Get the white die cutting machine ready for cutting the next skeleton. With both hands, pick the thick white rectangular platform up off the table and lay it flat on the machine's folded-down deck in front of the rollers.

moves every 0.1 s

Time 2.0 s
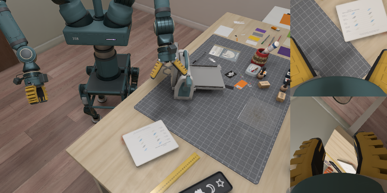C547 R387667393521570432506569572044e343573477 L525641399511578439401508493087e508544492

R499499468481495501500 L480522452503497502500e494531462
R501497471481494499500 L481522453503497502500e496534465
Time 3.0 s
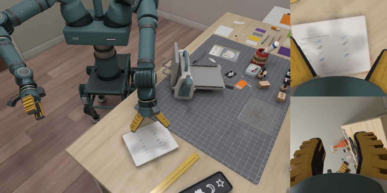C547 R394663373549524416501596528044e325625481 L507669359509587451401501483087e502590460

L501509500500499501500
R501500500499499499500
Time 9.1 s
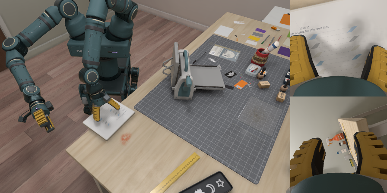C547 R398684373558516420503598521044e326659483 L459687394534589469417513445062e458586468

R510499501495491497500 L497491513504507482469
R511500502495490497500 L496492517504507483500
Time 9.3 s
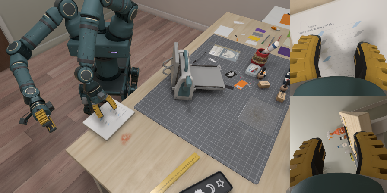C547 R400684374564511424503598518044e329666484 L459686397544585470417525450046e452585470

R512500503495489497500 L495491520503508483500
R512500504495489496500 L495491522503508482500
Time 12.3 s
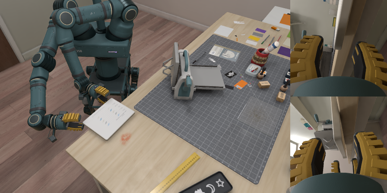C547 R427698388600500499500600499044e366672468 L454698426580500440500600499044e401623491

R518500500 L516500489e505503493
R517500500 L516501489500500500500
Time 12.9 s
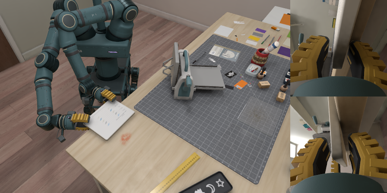C547 R436698388600500499500600499030e370672467 L462698420580500440500600500030e404624487

hold
hold
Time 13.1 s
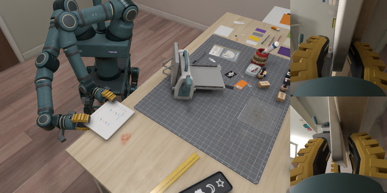C547 R436698388600500499500600499030e371672467 L463698420580500440500600500030e405625486

R500500500
R500500500500500500470 L500500500500500500470
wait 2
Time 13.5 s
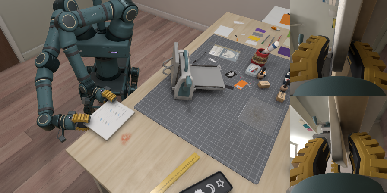C547 R436698388600500499500600499030e371672467 L463698420580500440500600500030e405625486

hold
hold
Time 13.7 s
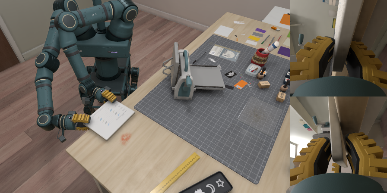C547 R436698388600500499500600499013e371672467 L463698419580500440500600500012e405625486

hold
hold
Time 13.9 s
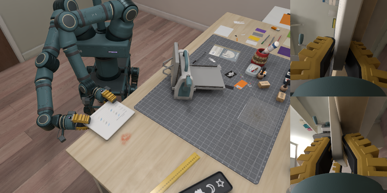C547 R436698388600500499500600500011e371672467 L463698420580500440500600500010e405625486

hold
hold
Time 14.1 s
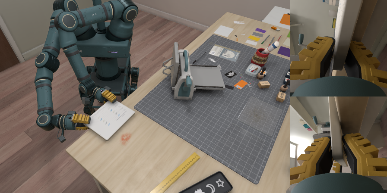C547 R436698388600500499500600500010e371672467 L463698420580500440500600500010e405625486

hold
R501492500 L500492500
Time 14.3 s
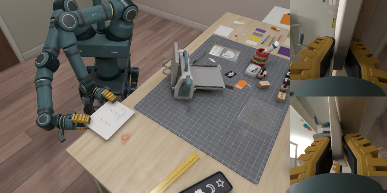C547 R436698388600500499500600500010e371672467 L463698420580500440500600500010e405625486

R502481500 L501481500
R503464500 L503464499
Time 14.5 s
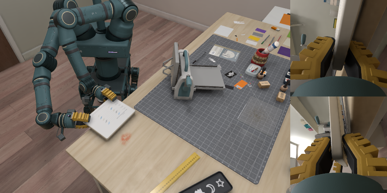C547 R437692388600500499500600500010e368671467 L463693420580500440500600500010e405621487

R506454499499501500500 L507454497500501500500
R513451497499502500500e484484498 L516450494500503500500e503462508
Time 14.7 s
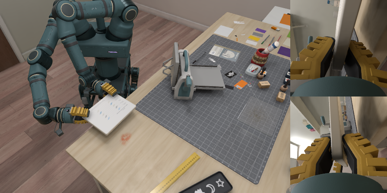C547 R438682387600500497500600500010e363668467 L465682419579501439499600500010e405613489

R521452496500503500500e493484496 L525451492500504499500
R527456495500504500500 L532455491499504500500
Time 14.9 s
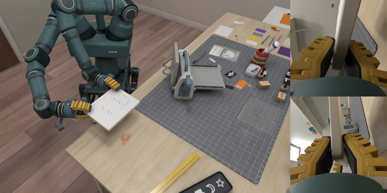C547 R443672386600500494500600501010e361664466 L471672417577500436500600500010e406605490

R531459495499505500500 L536458490499504500500
R534463497499505500500 L539462490499504500500
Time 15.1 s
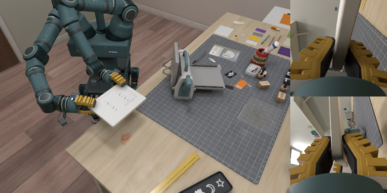C547 R450663385600500490500600501010e361660465 L479663415575500433500600500010e409599490

R537466498499505500500 L542465491499505500500
R539468500499506500500 L545467493499505499500
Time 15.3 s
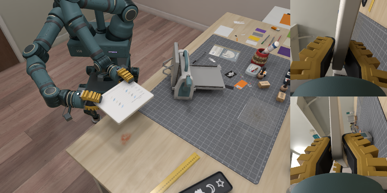C547 R458656385599500486500600501010e363656463 L489656413572500430500600500010e413594489

R541468502499506500500 L547468494499505500500
R540470504499505500500 L546469496500505500500
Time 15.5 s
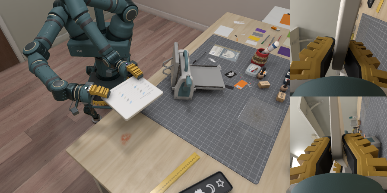C547 R467649385598500481500600500010e366652461 L498650412568500427499600500010e420589486

R542470506499505500500 L547469498500505500500
R543470508499506500500 L549470501499506500500e540474491
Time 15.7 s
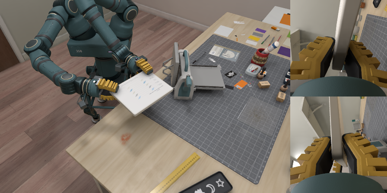C547 R476643386597500477500600500010e370648460 L509643412565500424499600500010e429582484

R542472510499506500500 L548472503499506500500
R544474513500506500500 L549473505500506499500
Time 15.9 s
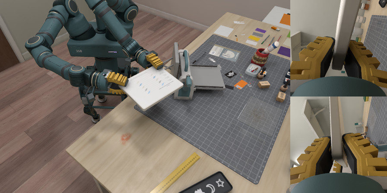C547 R485637389596500472500600500010e374643459 L519637413561500421500600500010e438577483

R545477516500506500500 L550477507500505500500e548478497
R546481519499506500500 L551481510500505500500e549483497
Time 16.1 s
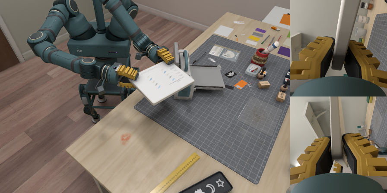C547 R495632392595500467501600501010e379638458 L530633415557500418499600500010e448571482

R546485522499506500500 L552485512500506500500e550486498
R548490525499506501500 L553489515499506500500e552491498
